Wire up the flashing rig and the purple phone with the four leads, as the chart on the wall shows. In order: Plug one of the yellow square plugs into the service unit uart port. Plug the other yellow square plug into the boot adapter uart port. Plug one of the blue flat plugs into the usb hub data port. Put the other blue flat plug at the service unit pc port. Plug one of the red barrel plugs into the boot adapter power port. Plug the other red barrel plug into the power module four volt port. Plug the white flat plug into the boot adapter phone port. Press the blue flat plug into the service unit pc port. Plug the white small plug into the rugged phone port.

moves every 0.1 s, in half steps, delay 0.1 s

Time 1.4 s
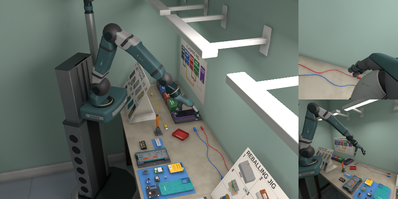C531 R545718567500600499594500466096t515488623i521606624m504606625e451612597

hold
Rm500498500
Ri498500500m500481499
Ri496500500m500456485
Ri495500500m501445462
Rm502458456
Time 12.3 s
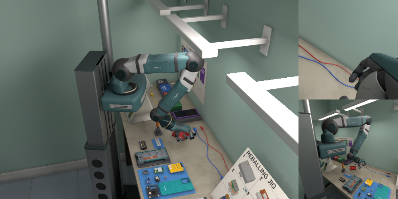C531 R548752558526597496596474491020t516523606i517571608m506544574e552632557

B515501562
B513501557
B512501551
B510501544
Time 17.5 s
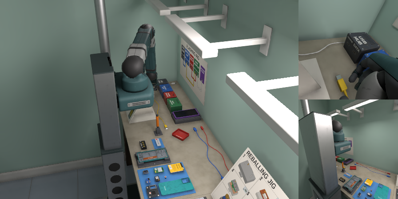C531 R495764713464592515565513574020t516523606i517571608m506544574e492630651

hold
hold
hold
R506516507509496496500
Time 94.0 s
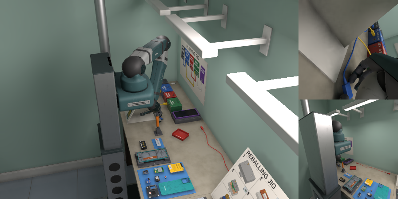C531 R512774637534594499503500600014t517526606i518566607m506543574e515645646

Ri500496501
Rt500503500i500496501
Rt500503500i500496501
Rt500503500i500496501
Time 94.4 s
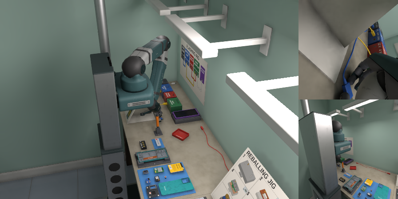C531 R512774637534594499503500600009t517529606i518562607m506543574e515645646

Rt500500499i500499500
Rt500501499i500498499m500500498
Rt501502498i501497498m500500497
Rm500500497
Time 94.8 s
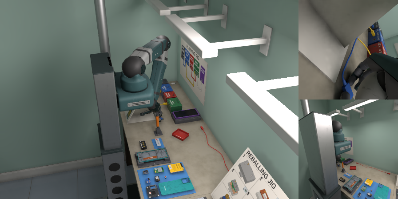C531 R512774637534594499503500600007t517530606i518561607m506543573e515645646

Rt501503499i501496499m500500497
Rt500503499m500500497
Rm500500497
R500502500m500500497
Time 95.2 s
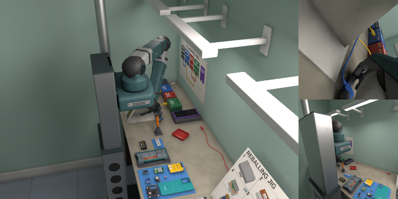C531 R512774637534594499503500600005t518532606i519561607m506543569e515645646

Rm500500497
hold
Rm500500497
hold
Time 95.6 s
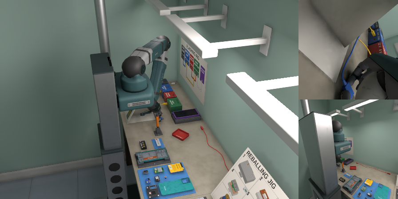C531 R512774637534594499503500600005t518532606i519561607m506543566e515645646

R500502500500490492500
R500500500500474475500m500501499
R500500498504464464500
R500500498505464462500
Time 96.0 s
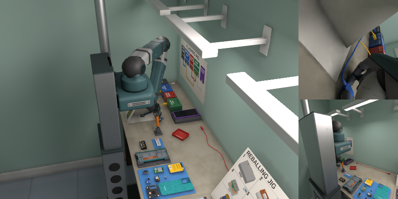C531 R512774637545589505491500600005t518533606i519561607m506544563e513650646

R500502498505474470500
R500502498503488485500
hold
hold
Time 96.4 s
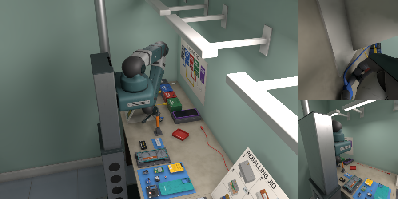C531 R513774638558580515475500597005t518533606i519561607m506544563e512654646

R500500500i500497499
Rt500501500i500499500
Rt500499500i500501500
Rt500496501i500503500
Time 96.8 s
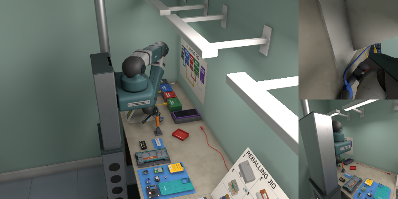C531 R513774638558580515476500597006t518532606i518562608m506544563e512654646

R500498500t500494501i500505499
R500494500t499491500i499509500m500499505
R502478500499502504500t499492500i499508500m500500506
R504464499498508509500t499496500i499504501m500500506
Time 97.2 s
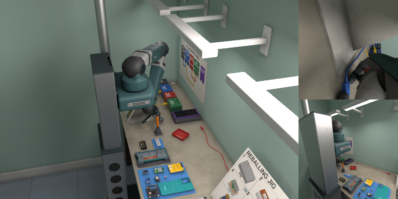C531 R513771638557581514476500597019t517523606i517570607m506544567e512652647

R508466500496518519500m500500506
R512478499494528528500m500500505
R514488499493532530500
R515492501492532529500m500500502
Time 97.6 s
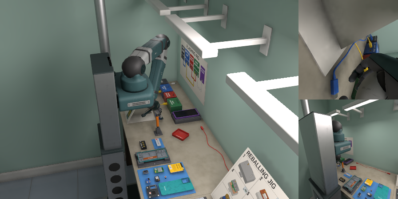C531 R514767637543590501495501600020t517522607i517571608m506544573e516639645

R513492501494530526500
R512494499495526522500
R508496498497516513500
hold
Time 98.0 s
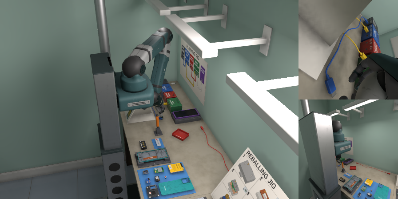C531 R516766637528596492512505599020t517522607i517571608m506544574e518631642

hold
hold
R486506503504490493500
R473516506509480488500
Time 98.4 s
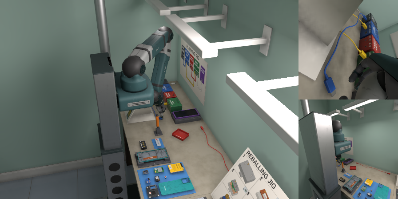C531 R516766637528596492512505599020t517522607i517571608m506544574e517633643

R477528506508484490500
R488538503
R496536501502498500500
R500528502
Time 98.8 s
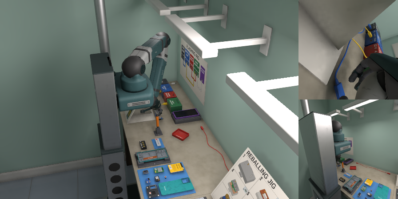C531 R512773638534594499503500600020t517522607i517571608m506544574e515643646

R500516500
hold
hold
Rt501505500i500496501
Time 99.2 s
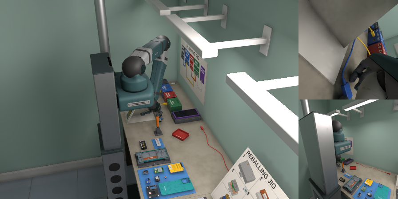C531 R512774638534594500503499600020t516523606i517570607m506544574e515645646

hold
hold
Ri501496501
Rt500502500i500496501
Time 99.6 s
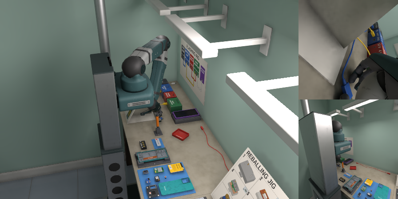C531 R512774638534594500503499600014t517527606i517568607m506544574e515645646

Ri500496501
Rt500503500i500496501
Rt501503500i501496501
Rt501503500i501496501
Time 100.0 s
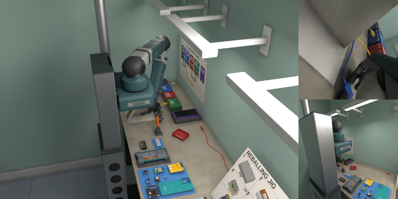C531 R512774638534594500503499600009t517530606i518564607m506544574e515645646

Rt501503500i501496501
Ri500496501
Rt500502499i500497499
Rt501510495i501490495m500500497
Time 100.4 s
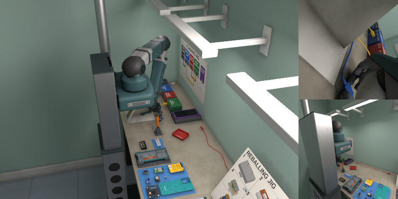C531 R512774638534594500503499600006t517532606i518561607m506544574e515645646

Rt502518490i503483490
Rt503520489i504483490m500500497
Rt504521488i504481489m500500497
Rm500500497
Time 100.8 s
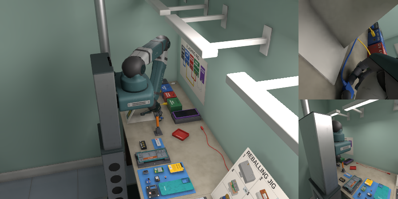C531 R512774638534594500503499600004t517533606i518561606m507544571e515645646

Ri504480489m500500497
Rm500500497
hold
Ri504480488m500500497
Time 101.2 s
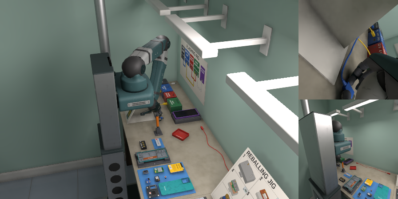C531 R512774638534594500503499600004t517533606i518560607m507544566e515645646

hold
Rm500500497
hold
hold
Rt504521487m500501499
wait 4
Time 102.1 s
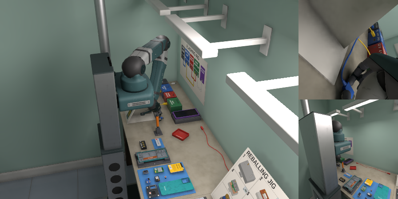C531 R512774638534594500503499600005t517533606i518560607m507545563e515645646

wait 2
R502496500
R505476503
R514454515498502500500i504481488
R529440536497504503500t503517490i503484491m500501499
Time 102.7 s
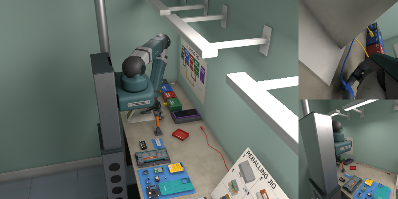C531 R513769640534594499503500600004t517533607i518560607m507545563e515638645

R540438558499504502500t502513492i502488493m500501498
R541446579502502500500t502510494i502491495m500501499
R535456595508498498500
R522468604515494494500i502491495m500500501
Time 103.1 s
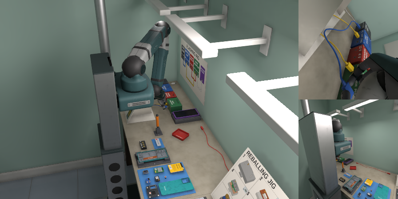C531 R522757659534594501504497600005t517533606i519560607m507546561e513620642

R507480609515490494500
R489492611505484497500m500499501
R472500607495480497500t502512493i501490494
R456506601485476499500t502514492i502487493
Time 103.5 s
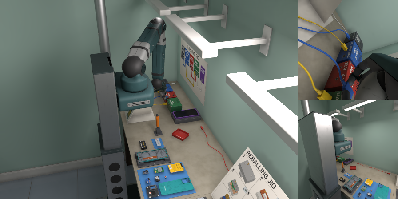C531 R521755680536593507493495600005t518533606i518560607m507545562e506618644

R446510595482478502500t503516490i503485491
R442506586485484506500t503519489i504484490
R443500579490492509500t503521487i504482488
R452496575496496509500t503522486i504481487
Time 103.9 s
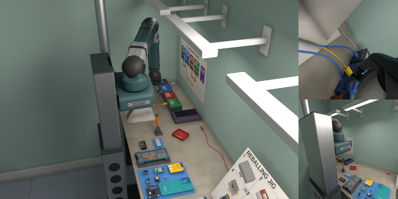C531 R510757699532595501481506598005t518533606i518560607m507545562e496619648

R464496572497498507500
R479500569497498503500
R492508563496496501500
R499514556
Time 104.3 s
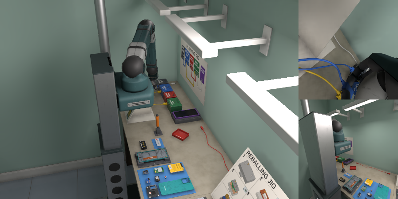C531 R505758716529596498478508597004t518533606i519560607m507545562e492624650

R498522546498498500500
R494530528500496498500t502521487i503481488
R493534512t502517490i502485491
R491532504500498500500
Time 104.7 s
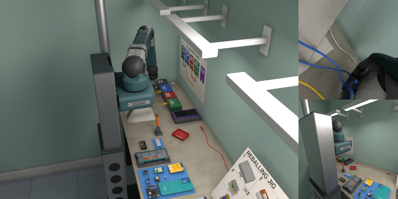C531 R504764721530595498476509597004t518533606i520560608m507545562e492633652

R492524502t502512493i501489494m500501499
Rt501509495i499491495
R498502499502500500500
R500500498m500499500
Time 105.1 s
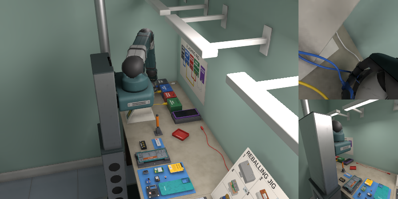C531 R503767721530595498476509597005t518533606i518560607m507546562e491636653

hold
hold
R507500503499496496500
R514500505499492494500
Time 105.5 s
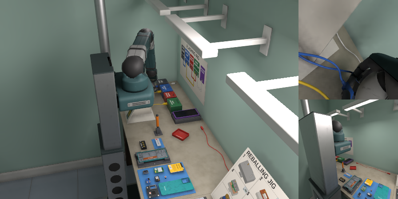C531 R504767722531595499475510596005t518533606i518560607m507545562e491636652

R517500504498492492500
R515500503498492492500
R513500503
R511500504t501511494i502490495m500500501
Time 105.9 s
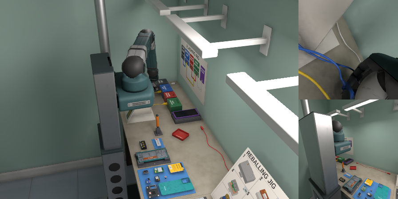C531 R508767723535593499470512595005t518533606i518560607m507545562e493637652

R509502502t501510494i502491495
R509502502502502500500t501512493i502489494
R509502502t501514492i502487492
R511502504500502500500t502516491i503485491
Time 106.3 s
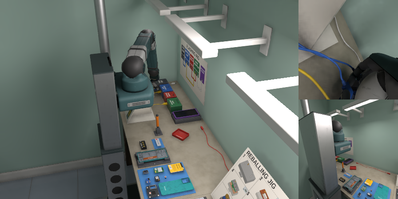C531 R509767723536593500471512595005t519533606i518560607m507545563e493637652

R513502503t502518489i504483490
R513502503500502500500t501520487i504482488
R513504503t500521487i505481487
R513504503
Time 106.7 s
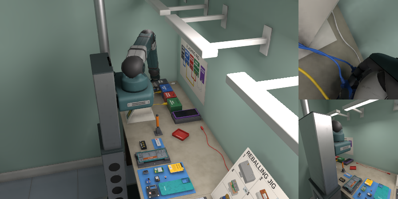C531 R510767723536593499472512595004t522533605i518560607m507545563e494638652

R511504502500502500500i504481487
R509504502
hold
R506504501
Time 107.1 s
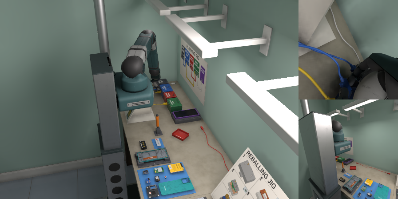C531 R511766723536593499472512595004t523534606i519560607m507545563e494638652

Rt499516492i503485491
Rt499506497i501494497
R504504501t500499500i500501500
Rt499496502i500503500
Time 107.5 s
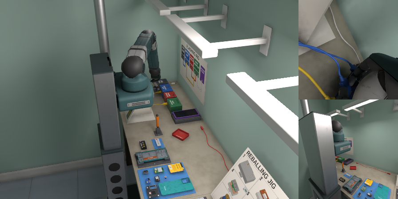C531 R511766724536593499472512595004t524534605i518561607m506545563e495638652

Rt499496500i500503500
hold
Rt499496501
hold
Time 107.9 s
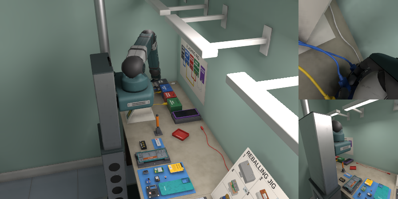C531 R511766724536593499472512595007t523532604i518563607m506545563e495638652

R500504500t500496502
R489502496500500502500t500496502
R476502493500498502500t500496502
R467504491500496500500
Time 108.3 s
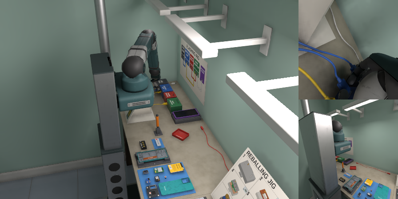C531 R509766723536593499471512595010t522529606i518563607m507545563e494637652

R469506491500496500500t501498501
R478506495500496500500t502498501
Rt499501500m500499504
Rt497502500m500498507
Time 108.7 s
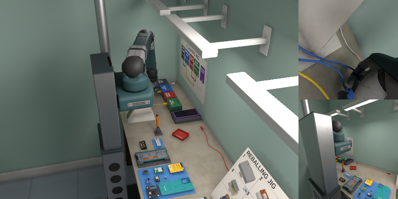C531 R505767722536593500468512594012t523528607i518563607m507545564e491637653

Rt495502500m500498507
Ri499501501m500500506
R502500500m500501505
Rt499505500i500496501
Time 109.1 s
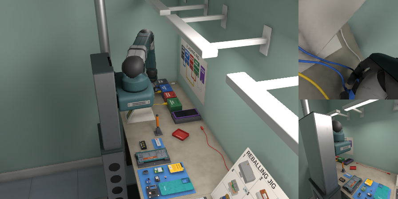C531 R505767722536593500468512594009t518530607i518564608m507543573e491637653

Rt499505500i501495500
Ri501494500
Ri501494500
Rt500502500i501495500
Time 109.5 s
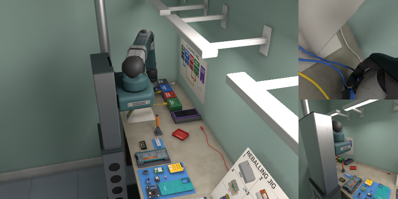C531 R505767722536593500468512594001t518534607i519557608m507544574e491637653

Rt500497500i501494500
R502500500t500498499i500499499
R505502497500502500500t500503498i500496498m500500499
R508504498i500497498m500500498
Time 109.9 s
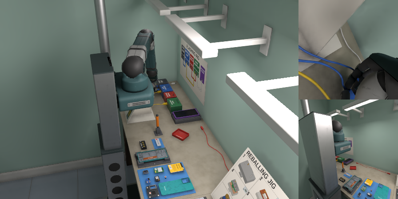C531 R505768722536593500469512594000t519534606i519554608m507544573e492637653

R508502500m500500497
R511500504t499504499i501496498m500500497
R514500505502502500500t499504499i501495498
R515498505t499505499i501495498m500500498
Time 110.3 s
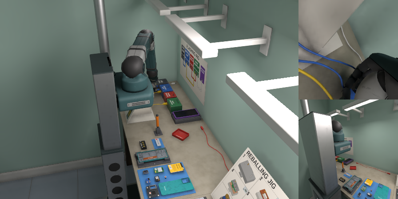C531 R506768722536593500469512594000t520536605i520553607m507544570e492638653

R518498506500504500500t499505498i501494497
R518498508t499506498
Ri500493496
R516498507t498506497
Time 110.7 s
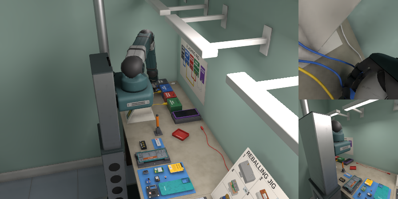C531 R506768721536593499470513594000t520536605i520554607m507544569e492638652

Rt499507497i501492496
hold
R515500505t499508496i501491496m500500499
R507502504t497506497i499492497
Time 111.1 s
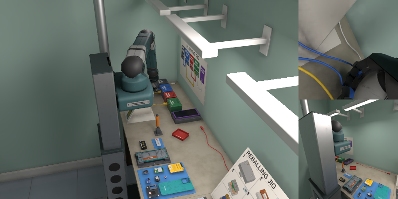C531 R507767722536593499470513595000t523538605i523554607m507544569e493637652

R499502504502500501500t496500500i497498499m500500502
R495502503t495493501i496507501m500500505
R495502503t496491502i497511501m500500506
R497500503t496489503i498512501
